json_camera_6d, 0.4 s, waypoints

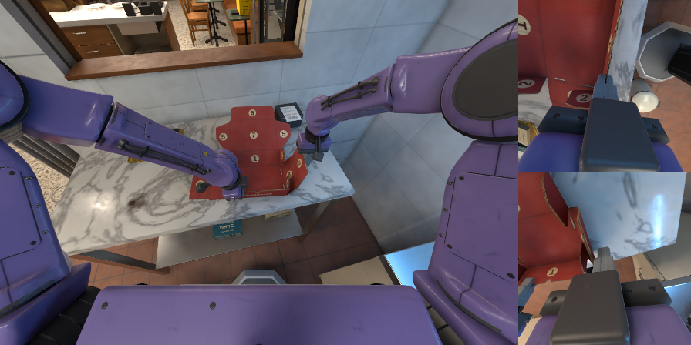R 173 -39 632, 1 57 82, 100 -6 3, 0. L -68 73 616, 14 41 90, 7 91 -42, 2. Base. Head 0 55. Camera 612, 0 -57 -82
{"right": {"position": [0.173, -0.039, 0.632], "rotation": [-0.064, -0.818, 0.571, 0.998, -0.056, 0.032], "gripper": 0.000}, "left": {"position": [-0.068, 0.073, 0.616], "rotation": [0.989, -0.117, -0.095, 0.067, 0.907, -0.417], "gripper": 0.002}, "base": [0.000, 0.000, 0.000], "head": [-0.001, 0.961]}

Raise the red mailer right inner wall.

{"right": {"position": [0.091, -0.045, 0.615], "rotation": [-0.063, -0.818, 0.572, 0.998, -0.054, 0.034], "gripper": 0.000}, "left": {"position": [-0.068, 0.073, 0.616], "rotation": [0.990, -0.112, -0.088, 0.064, 0.903, -0.424], "gripper": 0.000}, "base": [0.000, 0.000, 0.000], "head": [-0.001, 0.961]}
